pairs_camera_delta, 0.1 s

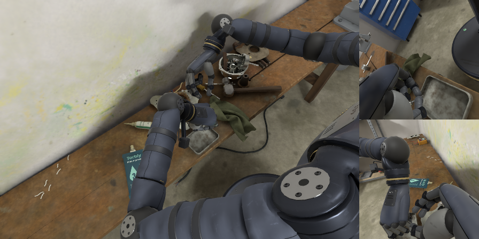R 77 -85 784, 21 96 18, -97 23 -11, 18, tips 15 31 124, 23 63 125, 6 63 125, -10 40 66, -22 39 60. L 80 32 837, -1 37 93, -98 16 -7, 0, tips 18 -40 106, 19 -54 108, 6 -44 66, -10 -41 58, -22 -41 53. Base. Camera 783, -3 -53 -85

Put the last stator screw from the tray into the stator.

R: position x=+0 y=+0 z=+0 thumb thumb_x=+0 thumb_y=+0 thumb_z=+0 index index_x=+0 index_y=+0 index_z=+0 middle middle_x=+0 middle_y=+0 middle_z=+0 ring ring_x=+0 ring_y=+0 ring_z=+0 little little_x=+0 little_y=+0 little_z=+0 | L: position x=-5 y=-5 z=-11 rotation rx=+8.8 ry=-1.9 rz=-0.3 thumb thumb_x=+1 thumb_y=-2 thumb_z=-1 index index_x=+1 index_y=+3 index_z=-2 middle middle_x=+0 middle_y=-1 middle_z=-1 ring ring_x=+0 ring_y=-1 ring_z=-1 little little_x=+0 little_y=+0 little_z=-1 | base forward=+0 left=+0 turn_left=+0.0
